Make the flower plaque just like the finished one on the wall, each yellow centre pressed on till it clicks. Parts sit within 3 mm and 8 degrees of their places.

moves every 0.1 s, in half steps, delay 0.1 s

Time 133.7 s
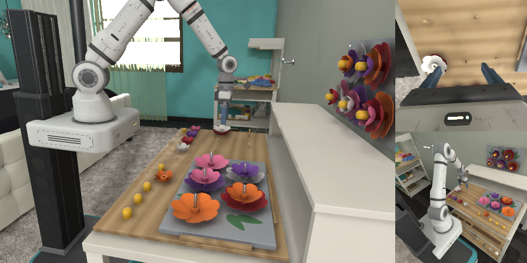C519 R529572501500600499481499402094e449443487

R468550597499500505500
R468560573
R470562540
R472552511
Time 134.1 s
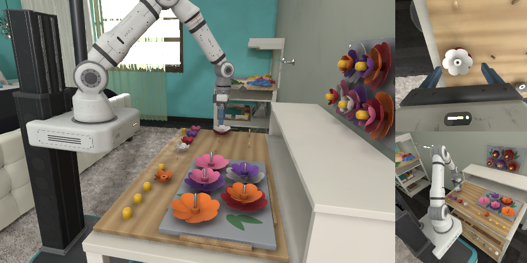C519 R529580520500600499482499402094e453449498

R473532497
R471518494
hold
hold
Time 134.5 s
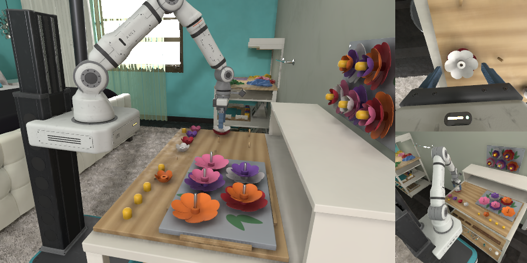C519 R529584522500600500482500402094e455452500

hold
R467524491
R467534491
R468538493
R469536495
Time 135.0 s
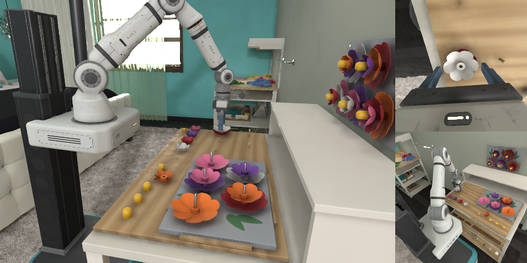C519 R529587522500600500482500402094e457453500

R468528493
hold
hold
R468512493496500505482
hold
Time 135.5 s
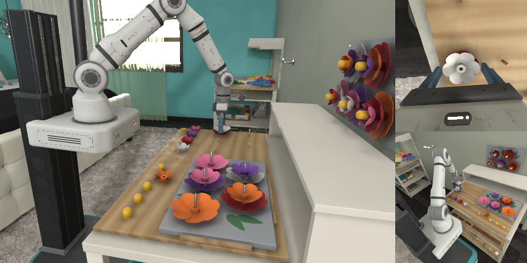C519 R529589522500600500482500402094e458455501

hold
R470514492497500506500
hold
hold
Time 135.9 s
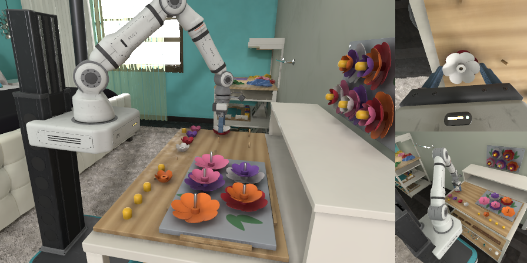C519 R529589522500600500482500402085e458455501

R467514491
hold
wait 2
R468490493
R467466491
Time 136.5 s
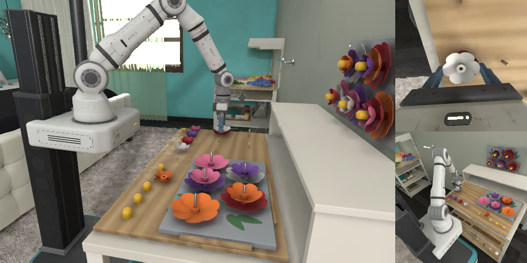C519 R529589522500600500482500402085e458455501

R465438483
R464430470497498506500
R456456435497492506500
R448494401498488508500
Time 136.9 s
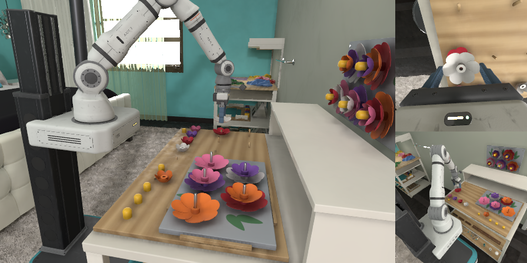C519 R529575519501600500482500402085e451447497

R446514386498486508500
R447516383497486506500
R445514384497486506500
R443514385498486508500
